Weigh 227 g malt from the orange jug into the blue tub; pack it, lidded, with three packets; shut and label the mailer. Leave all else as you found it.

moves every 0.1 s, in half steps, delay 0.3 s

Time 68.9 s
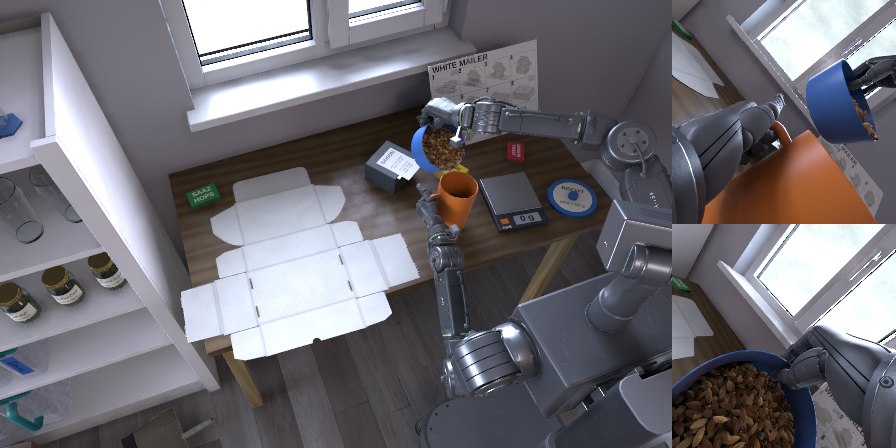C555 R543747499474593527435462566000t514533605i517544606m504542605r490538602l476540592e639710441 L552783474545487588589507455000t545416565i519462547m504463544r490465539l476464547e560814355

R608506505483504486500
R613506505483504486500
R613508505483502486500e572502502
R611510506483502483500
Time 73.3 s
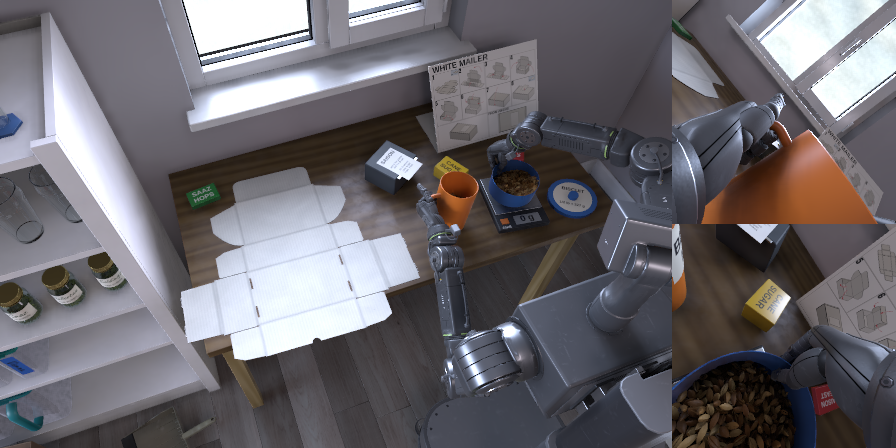C555 R601799504514597479437525574000t514533605i517544606m504543605r490538602l476540592e664731448 L552783475545488588589507455000t545416565i519462547m504463544r490465539l476464547e560814355

R500512496
R500504496499500498500
hold
hold
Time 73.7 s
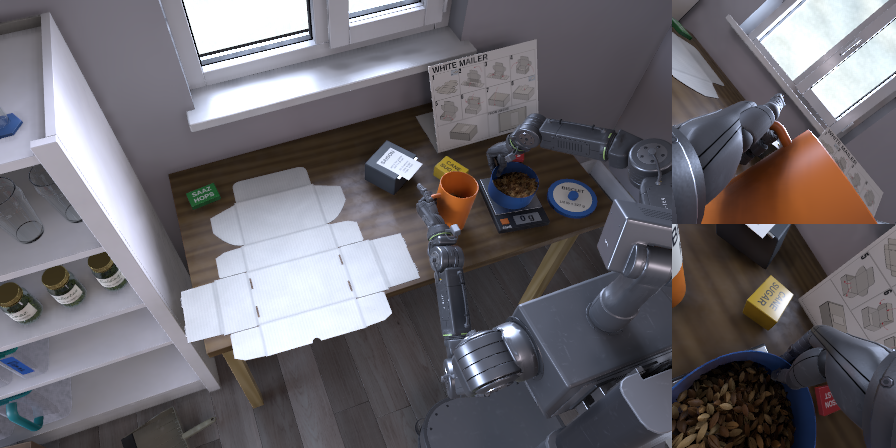C555 R601801504514597479437525574000t514533605i517544606m504543605r490538602l476540592e664732448 L552783475545488588589507455000t545416565i519462547m504463544r490465539l476464547e560814355

R499498498
R499500498
hold
hold
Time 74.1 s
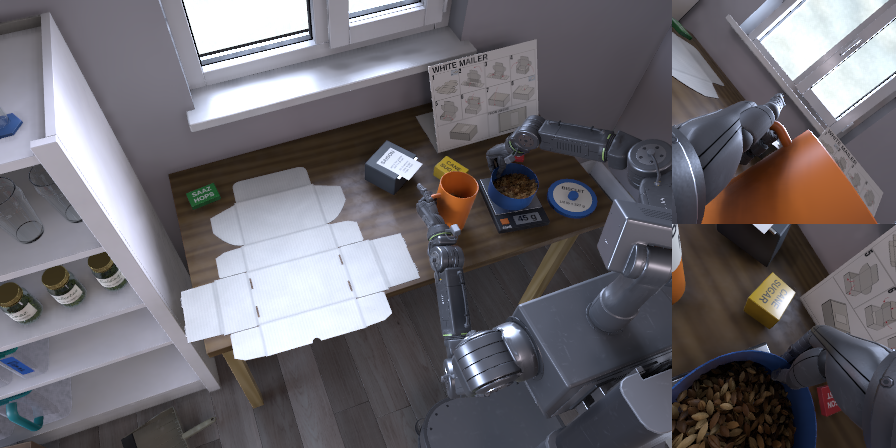C555 R601802504514597479437526574000t514534605i517544606m504543605r490538602l476540592e664733448 L552783475545488588589507455000t545416565i519462547m504463544r490465539l476464547e560814355

hold
R500498496t503530484i499482492m500493496l500501500
Rt501517492i500491496m500501499r500504500l499505500
Rt499497499i500506500m499512502r499513501l499516501
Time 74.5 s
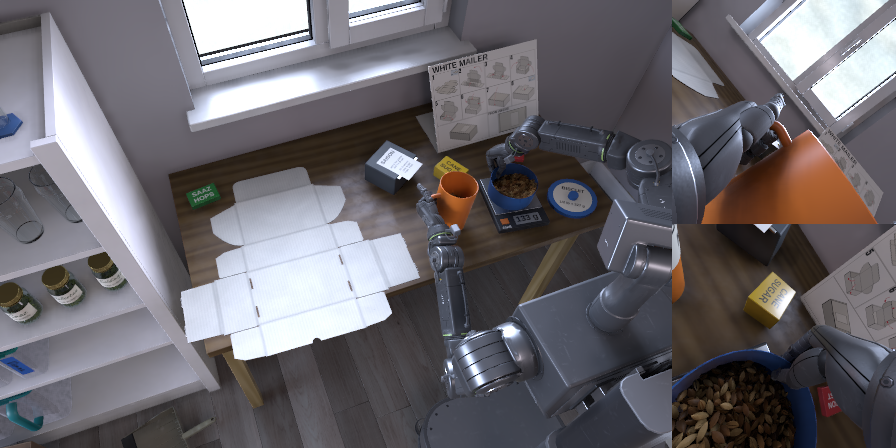C555 R601803504514597478437526574000t514534605i517544606m504542605r490538602l476540592e663733448 L552783475545488588589507455000t545416565i519462547m504463544r490465539l476464547e560814355

Rt498486500i500512500m500514500r499520501l500519500
Rt498484501i500513500m500513500r500513500l501514500
Rt499487500i500511499r501508500l501506499
Rt500495500i500505499r501504500l501504499
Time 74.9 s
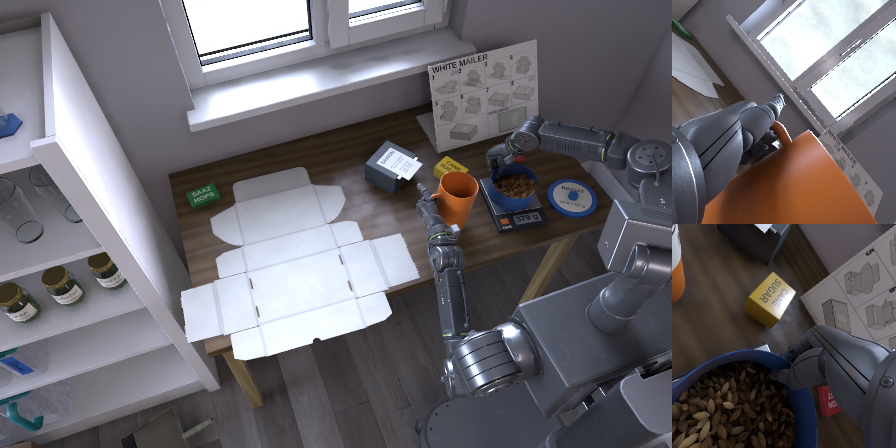C555 R601803504514597478437526574000t514534604i518546606m504546605r489543602l476545592e664733448 L552782474545487588589507455000t545416565i519462547m504463544r490465539l476464547e560814355

Rt500500499i500501500
Rt500501500l500502500
Ri500499500
hold
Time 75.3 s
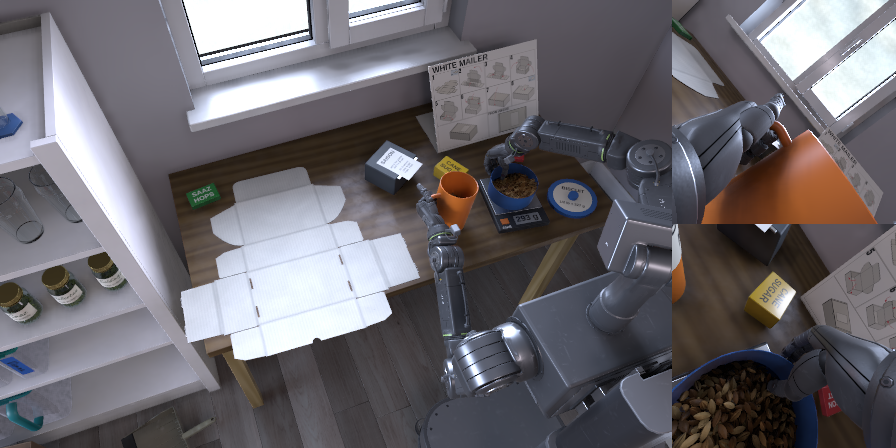C555 R601803503515596478437526573028t513519604i518559605m504559605r490557602l477559592e663733448 L552783475545488588589507455000t545416565i519462547m504463544r490465539l476464547e560814355

hold
hold
hold
hold
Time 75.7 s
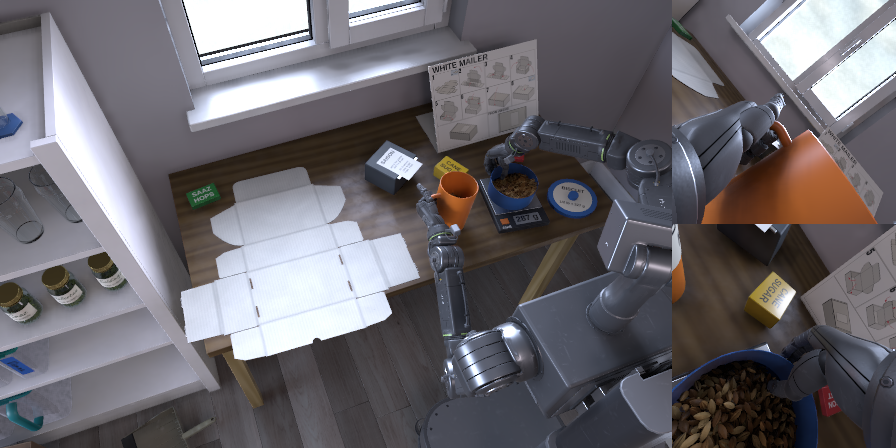C555 R601803503515596478437526573027t513520604i518559605m504559605r490559602l477561592e663733448 L552783475545488588589507455000t545416565i519462547m504463544r490465539l476464547e560814355

hold
R499492498
R501474497
R500450496
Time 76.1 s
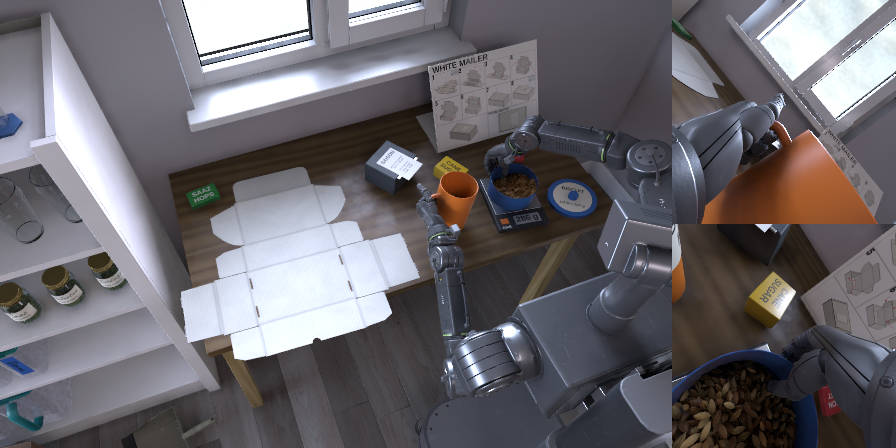C555 R601803503515596478437526573026t513520604i518559605m504559605r490559602l477561592e663733448 L552783475545488588589507455000t545416565i519462547m504463544r490465539l476464547e560814355

R502426495e506464495
R501418493e506460493
R500424496e501462493
R500444496e500476496
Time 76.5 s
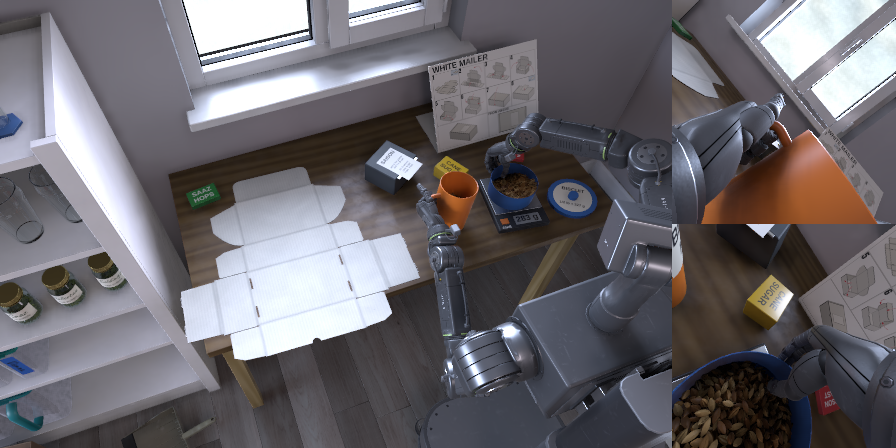C555 R601799504514597478437526574026t513520604i518559605m504559605r490559602l477561592e664732448 L552783475545488588589507455000t545416565i519462547m504463544r490465539l476464547e560814355

R499466498
hold
hold
R500498496
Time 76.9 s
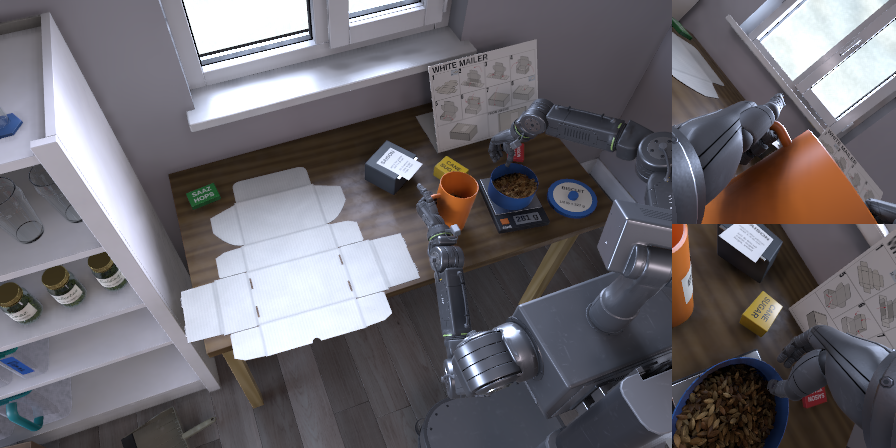C555 R601787503515597478437526574026t513520604i518559605m504559605r490559602l477561592e665725447 L552782474545487588589507455000t545416565i519462547m504463544r490465539l476464547e560814355

hold
hold
R499520498
R497538499
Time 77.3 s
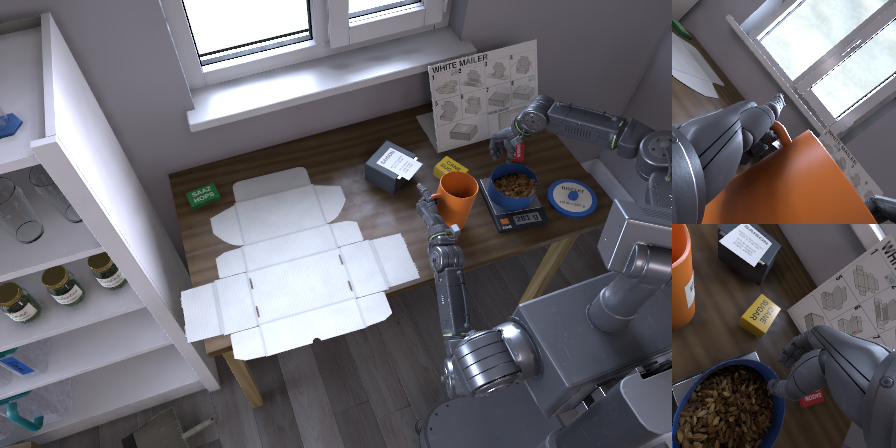C555 R601785503515596478437526573026t513520604i518559605m504559605r490559602l477561592e665724447 L552783475545488588589507455000t545416565i519462547m504463544r490465539l476464547e560814355

R497548499
R497544499
R499536498
R499534498
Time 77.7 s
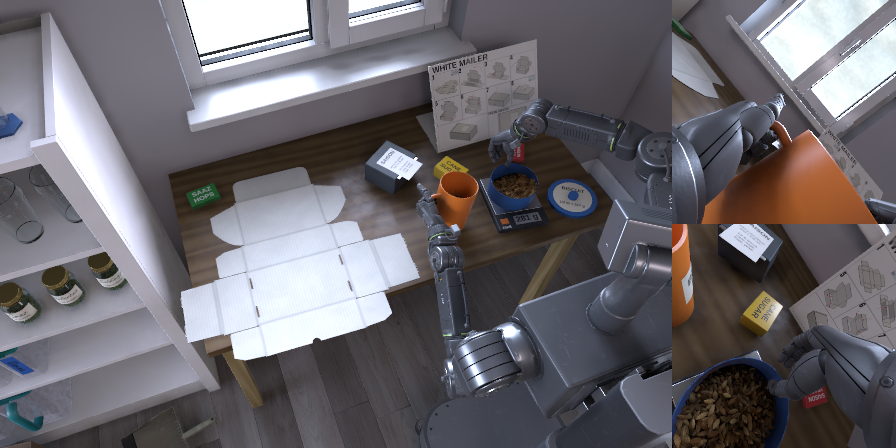C555 R601789503515596478437526573026t513520604i518559605m504559605r490559602l477561592e665726447 L552782474545488588589507455000t545416565i519462547m504463544r490465539l476464547e560814355

R499532498
R499532498
R501530497
R501526497
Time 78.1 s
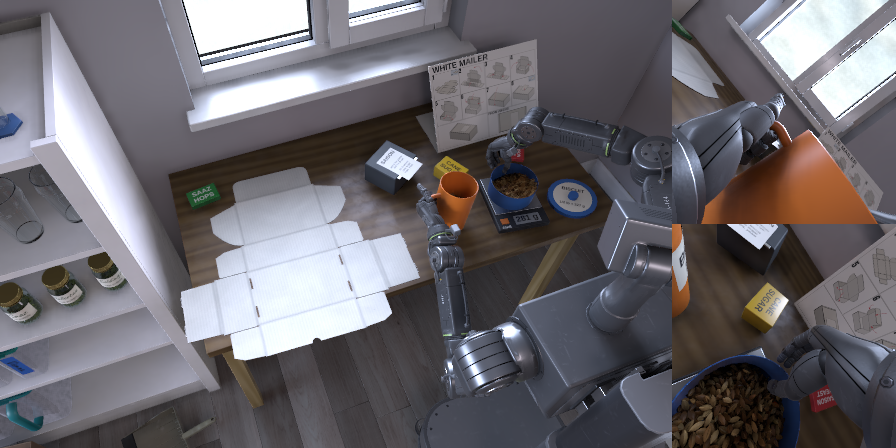C555 R601796504515596478437526573026t513520604i518559605m504559605r490559602l477561592e664730448 L552782474545488588589507455000t545416565i519462547m504463544r490465539l476464547e560814355

R500518496
hold
hold
hold
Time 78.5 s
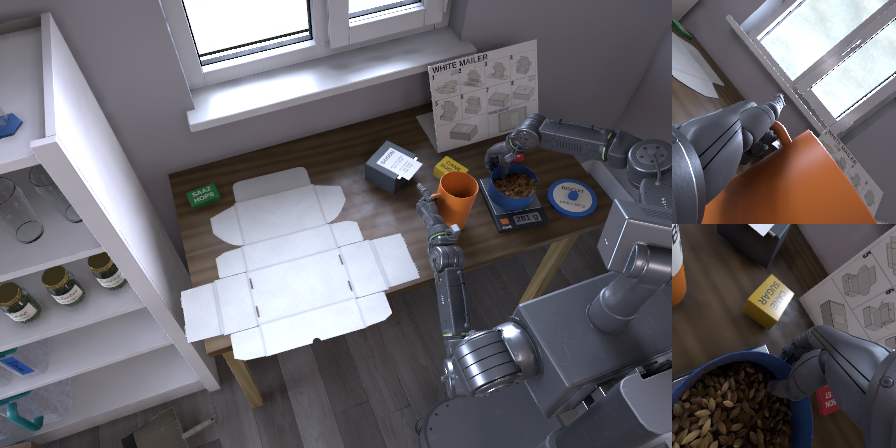C555 R601802504515596478437526573026t513520604i518559605m504559605r490559602l477561592e664733448 L552783475545488588589507455000t545416565i519462547m504463544r490465539l476464547e560814355

R499498498t500501500i500499500m500499500r500499500l500499500
Rt500505500i500495500m500495500r500495500l500495500
hold
Rt500505500i500495500m500495500r500495500l500495500
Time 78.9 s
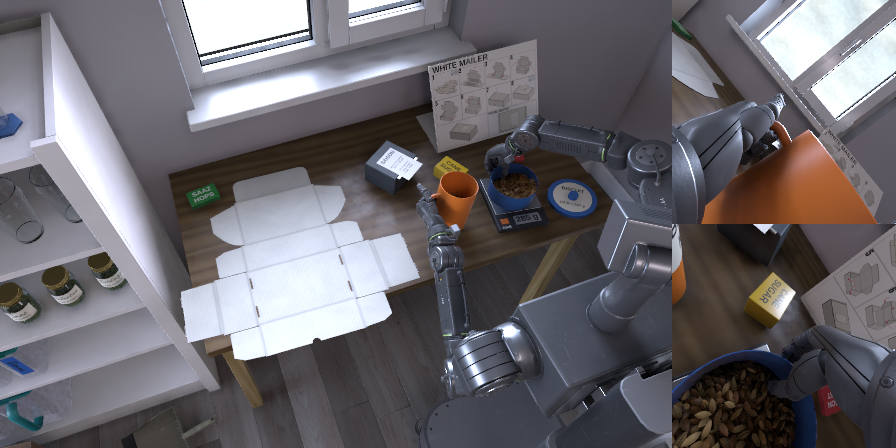C555 R601802503515596478437526573026t513520604i518559605m504559605r490559602l477561592e664733448 L552783474545488588589507455000t545416565i519462547m504463544r490465539l476464547e560814355

Rt500504500i500495500m500495500r500495500l500494500
Rt500504500i500495500m500495500r500495500l500494500
Rt500504500i500494500m500495500r500494500l500494500
Rt500504500i500494500m500495500r500494500l500494500
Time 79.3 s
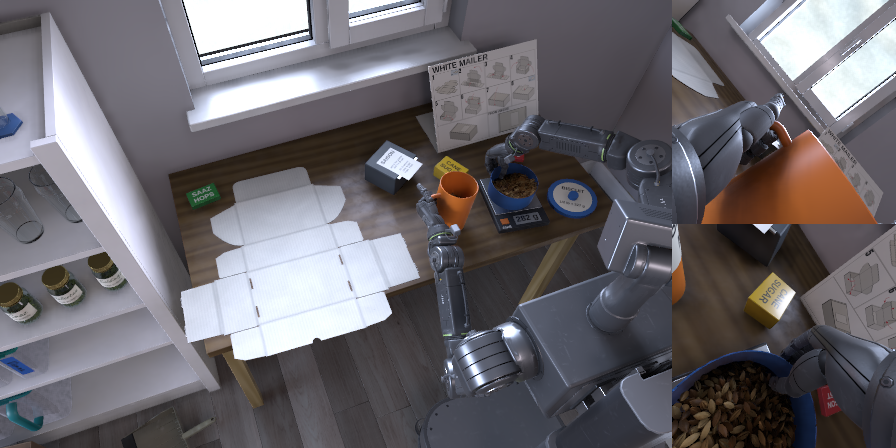C555 R601802504515596478437526573016t513525604i518553605m504553605r490554602l477556592e664733448 L552783475545488588589507455000t545416565i519462547m504463544r490465539l476464547e560814355

Rt500504500i500494500m500495500r500494500l500494500
Rt500505500i500497500m500495500r500495500l501495500
Rt500505500i500500499m500495500
Rt501508497i500494498m500498499r500495500l500495500
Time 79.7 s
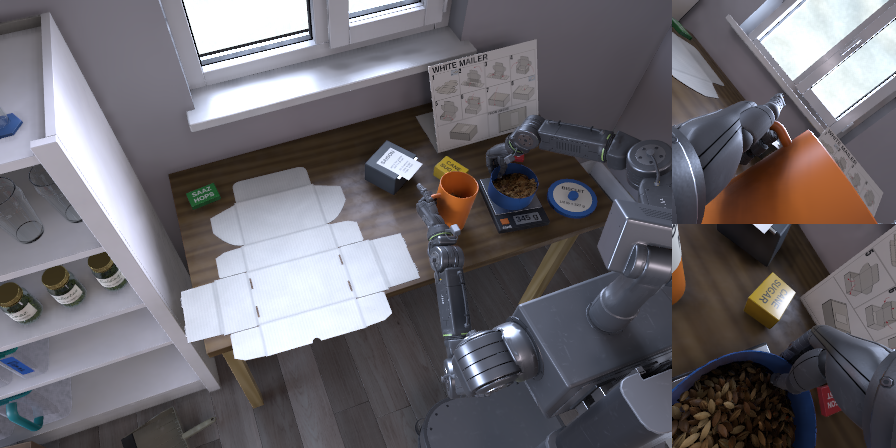C555 R601802504515596478437526573005t513530605i518547606m504547606r490546603l476548592e664733448 L552783475545488588589507455000t545416565i519462547m504463544r490465539l476464547e560814355

Rt502519491i499487495m500497497
Rt503528485i498482492m500494495
Rt503527485i498482491
Rt503527485i498481491m501493496r501495497
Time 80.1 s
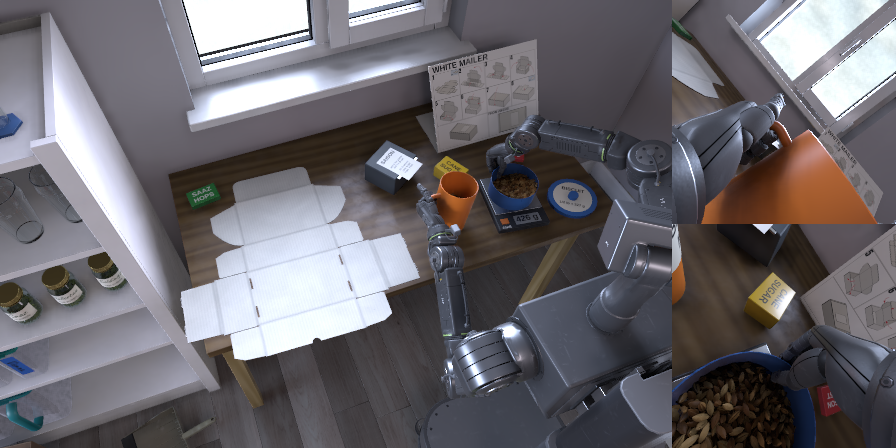C555 R601802504515596478437526573000t513532605i518545606m504543606r490541603l476542592e664733448 L552782474545487588589507455000t545416565i519462547m504463544r490465539l476464547e560814355

Rm501493497
hold
hold
R500490496
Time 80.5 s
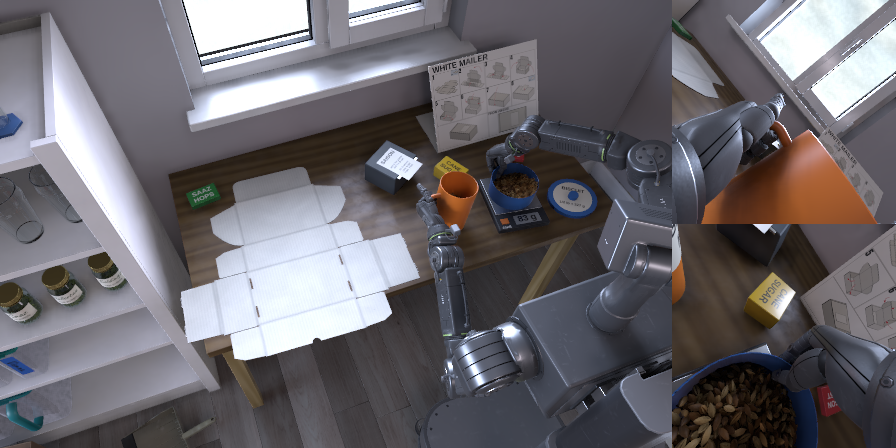C555 R601802504514597478437526574000t514533604i517544606m504543604r490539602l476540592e664733448 L552783475545488588589507455000t545416565i519462547m504463544r490465539l476464547e560814355

R500478496e497488499
R498468496e497480497
R498464496
R498464496t502528486i499481491r501498499
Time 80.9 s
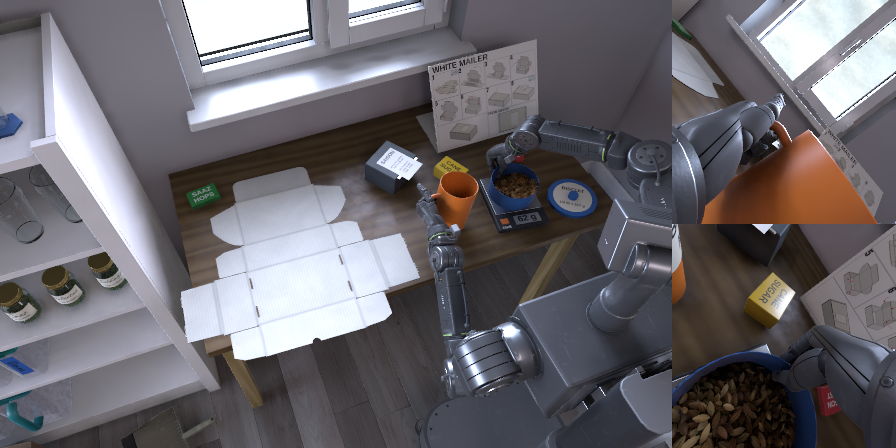C555 R601802504514597478437526573000t514533604i517544606m504543605r490539602l476540592e664733448 L552783475545488588589507455000t545416565i519462547m504463544r490465539l476464547e560814355

R499462498
R499470498
hold
hold
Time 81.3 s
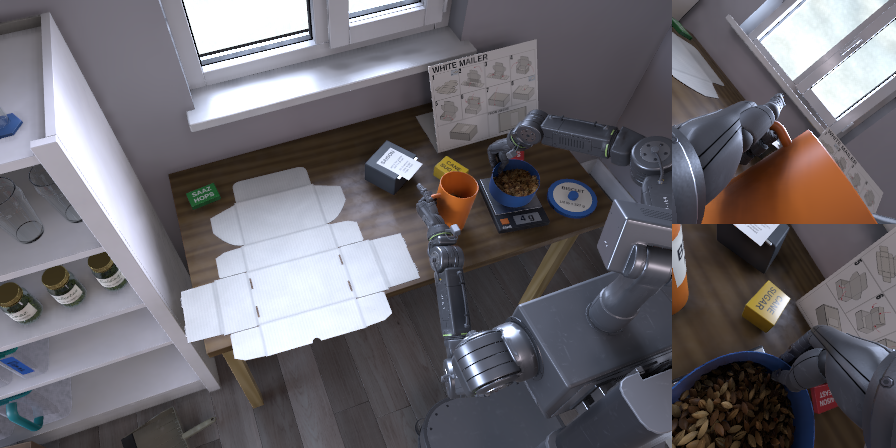C555 R601797503514597479437525574000t514533604i517544606m504543605r490538602l476540592e664730448 L552783475545488588589507455000t545416565i519462547m504463544r490465539l476464547e560815355

hold
hold
hold
R500496496
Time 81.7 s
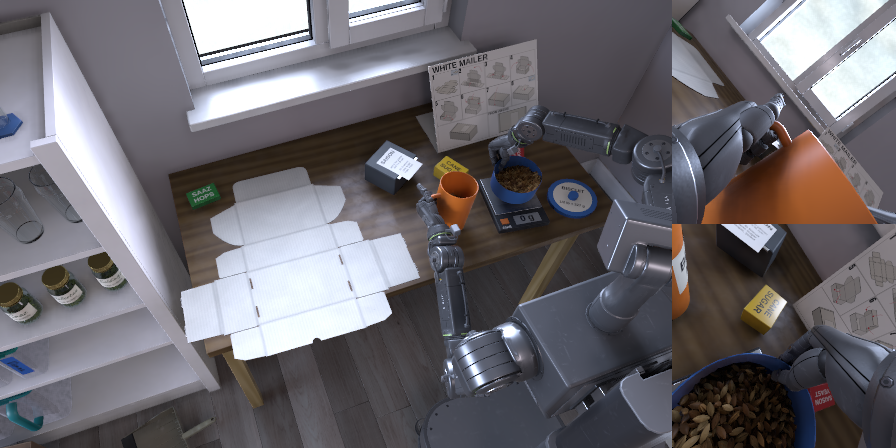C555 R601794504514597479437526574000t514533604i518544606m504543605r490539602l476540592e664729448 L552783475545488588589507455000t545416565i519462547m504463544r490465539l476464547e560815355

hold
R500494496
R497482497500500500500
R494464496503500503500
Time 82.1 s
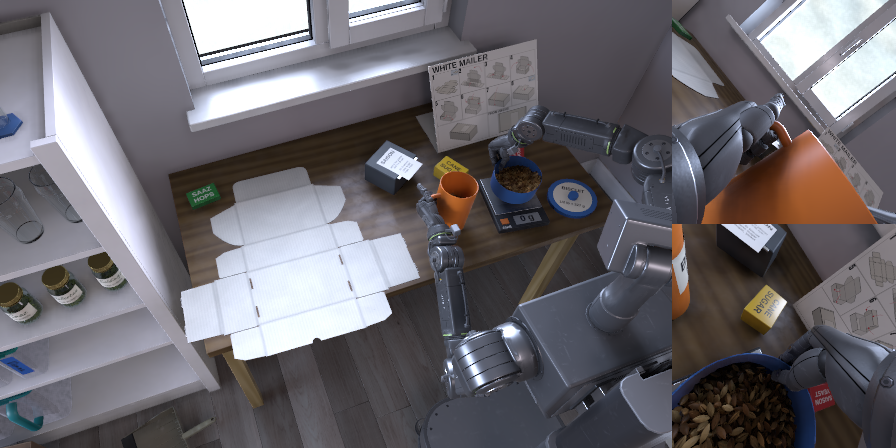C555 R601794504514597479437526574000t514533604i518544606m504543605r490539602l476540592e664729448 L552783475545488588589507455000t545416565i519462547m504463544r490465539l476464547e560815355

R489438494507498506500
R483418492510498508500
R481400491514498511500e515458489
R479392492515496513500e514456487
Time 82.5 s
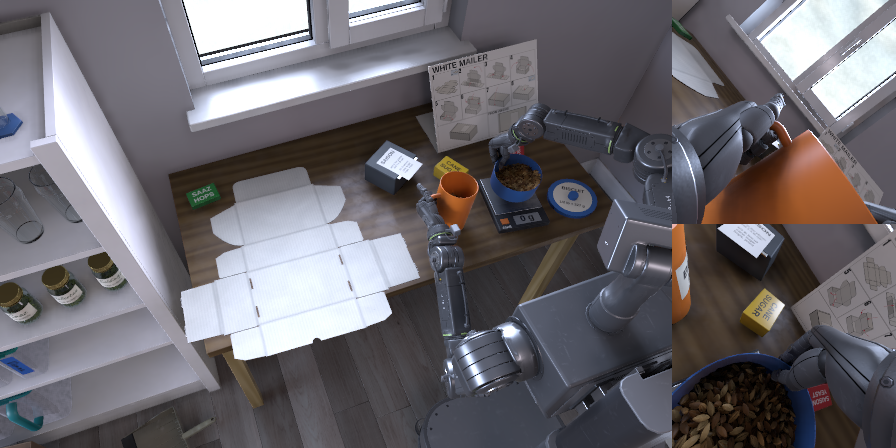C555 R600791504513597480437524574000t514533604i518544606m504543605r490539602l476540592e665728447 L552783475545488588589507455000t545416565i519462547m504463544r490465539l476464547e560815355

R476388491515496513500t501528485m500494497r500498499e508456488
R472390493515496513500e505460487
R465398492516498510500e498462486
R459406493516498510500e487466491
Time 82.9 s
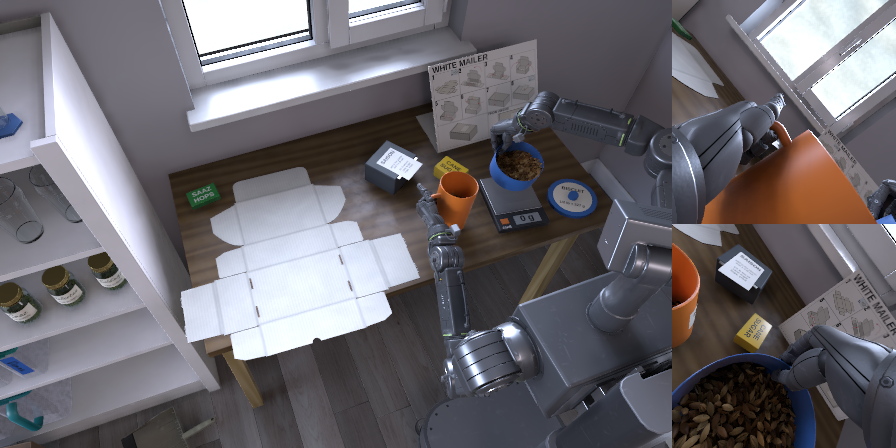C555 R597775503506599488434513574000t514533604i518544606m504543605r490539602l476540592e668721445 L552782475545487588589507455000t545416565i519462547m504463544r490465539l476464547e560814355

R447422490514498511500e476476496
R436440490511496510500e463478497
R427460490510498508500e453484500
R422472490510498508500
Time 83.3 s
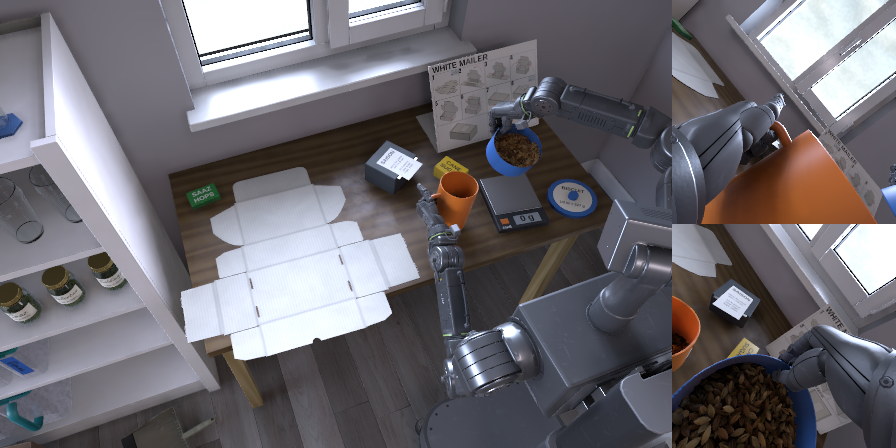C555 R591758503499600498433501574000t513533604i518544606m503543605r490539602l476540592e669714443 L552783475545488588589507455000t545416565i519462547m504463544r490465539l476464547e560814355

R418482490510498507500
R418488490508498507500
R418490490508498507500
R418492490508498507500
